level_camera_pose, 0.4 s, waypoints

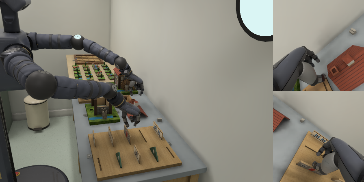R 11 567 924, 5 100 2, 97 -5 24, 9, tips 15 29 124, 15 64 125, 7 43 74, -10 40 66, -22 39 60. L 34 555 1274, 0 100 0, -98 0 -21, 25, tips 15 -19 125, 15 -75 126, 6 -43 74, -10 -40 66, -21 -39 59. Base. Camera 1499, 2 39 92, 100 -6 0
R503642481505600502597495524009t500500500i500500500m500500500r500500500l500500500 L509639569500600500402500479025t500500500i500500500m500500500r500500500l500500500 B500500500

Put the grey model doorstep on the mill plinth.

R503641481505600502597494524023t500490500i500510500l501500500 L505638569500600500401500486022t500498500i500501500r500500499
